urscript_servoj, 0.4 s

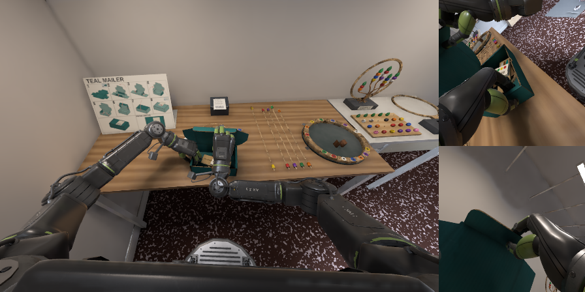R joints 46 14 -92 95 -68 -90 100, 523 16 1001, 97 -3 -22, 22 -3 97, 0, tips 15 43 123, 24 57 126, 8 57 127, -10 43 56, -22 41 51. L joints 44 37 -49 81 92 -72 -67, 474 141 844, 1 -10 -99, 3 99 -10, 5, tips 15 -37 124, 23 -57 125, 6 -57 125, -10 -43 56, -22 -41 51. Torso joints 453. Base. Head 2 50. Camera 97 4 1417, 64 2 -77, 4 -100 0
servoj([0.8100, 0.2455, -1.5974, 1.6495, -1.1835, -1.5734, 1.7424]) # right
rq_move(255) # right
set_thumb([0.015, 0.043, 0.123]) # right
set_index([0.024, 0.057, 0.126]) # right
set_middle([0.008, 0.057, 0.127]) # right
set_ring([-0.010, 0.043, 0.056]) # right
set_little([-0.022, 0.041, 0.051]) # right
servoj([0.7604, 0.6449, -0.8553, 1.4172, 1.6144, -1.2607, -1.1770]) # left
rq_move(241) # left
set_thumb([0.015, -0.037, 0.124]) # left
set_index([0.023, -0.057, 0.125]) # left
set_middle([0.006, -0.057, 0.125]) # left
set_ring([-0.010, -0.043, 0.056]) # left
set_little([-0.022, -0.041, 0.051]) # left
set_torso([0.453])
set_base([0.000, 0.000, 0.0000])
set_head([0.0355, 0.8735])

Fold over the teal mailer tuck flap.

servoj([0.7845, 0.1943, -1.6599, 1.4184, -1.3508, -1.6196, 1.9244]) # right
set_thumb([0.016, 0.048, 0.121]) # right
set_index([0.023, 0.050, 0.123]) # right
set_middle([0.005, 0.046, 0.123]) # right
set_little([-0.022, 0.042, 0.051]) # right
servoj([0.7605, 0.6450, -0.8557, 1.4173, 1.6148, -1.2623, -1.1765]) # left
rq_move(255) # left
set_thumb([0.016, -0.048, 0.121]) # left
set_index([0.022, -0.051, 0.123]) # left
set_middle([0.006, -0.052, 0.123]) # left
set_ring([-0.010, -0.044, 0.056]) # left
set_little([-0.021, -0.041, 0.051]) # left
